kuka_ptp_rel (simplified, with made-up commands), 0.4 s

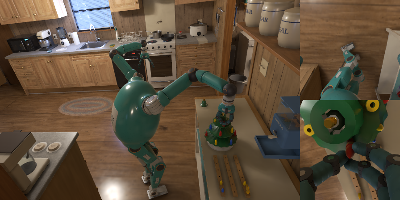R joints 134 21 104 94 66 94 135, 405 -494 220, -1 7 -100, 76 -64 -5, 0, tips 0 -10 145, 12 11 148, -12 -1 143. L joints 75 146 -54 111 -52 92 -32, 237 525 270, 0 0 -100, 89 -46 0, 126, tips 0 75 145, 12 -74 147, -12 -74 147. Torso joints 437. Base. Camera -233 -1244 1000, 22 82 -53, 94 -32 -12

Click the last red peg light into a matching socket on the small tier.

R: PTP_REL {A1 -0.91, A2 -0.18, A3 0.76, A4 0.62, A5 0.95, A6 -0.79, A7 -0.36}
R: SET_thumb({thumb_x 0.0, thumb_y 10.0, thumb_z -6.3})
R: SET_index({index_x 0.0, index_y -5.0, index_z -3.5})
R: SET_middle({middle_x 0.0, middle_y -7.0, middle_z -3.7})
L: PTP_REL {A1 -0.10, A2 -0.11, A3 0.30, A4 0.00, A5 0.03, A6 0.09, A7 0.23}
